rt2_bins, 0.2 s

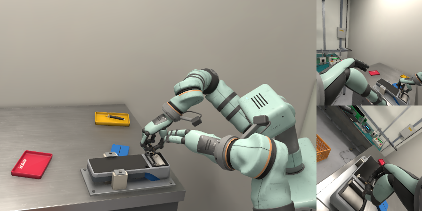R 543 -32 996, 0 0 -100, 91 41 0, 0, tips 14 31 90, 16 46 92, 5 37 54. L 458 266 1199, 12 -83 -54, -98 -3 -18, 81, tips 13 10 103, 18 -89 104, 3 -89 105. Base. Camera 536 1106 1641, 0 -92 -40, -99 -6 12

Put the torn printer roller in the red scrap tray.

0 128 129 136 128 128 128 255 128 128 128 128 128 128 128 129 128 128 128 128 128 128 128 0 128 128 128 128 128 128 128 128 128 128 128 128
